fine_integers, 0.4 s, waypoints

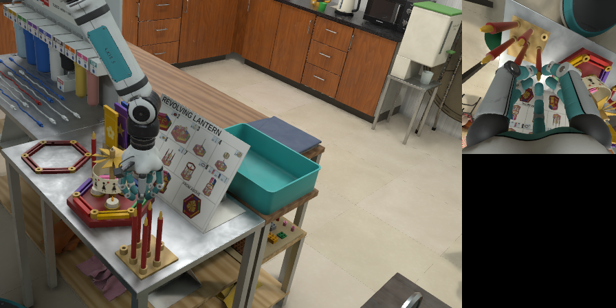R 390 -409 989, 0 0 -100, 59 81 0, 24, tips 0 -19 146, 19 -6 147, 12 16 146, -12 16 147, -19 -6 146. Base. Camera -258 -1159 1715, 70 51 -50, 65 -75 14
39044,-40893,98869,-9761,-29830,59,2383,0,-1929,14612,1914,-608,14698,1222,1641,14640,-1168,1623,14694,-1880,-574,14611,0,0,0

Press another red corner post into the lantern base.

39040,-40906,97034,-9759,-29851,82,1355,0,-1529,14612,1349,-402,14641,921,1241,14640,-860,1159,14637,-1481,-475,14611,2,4,0
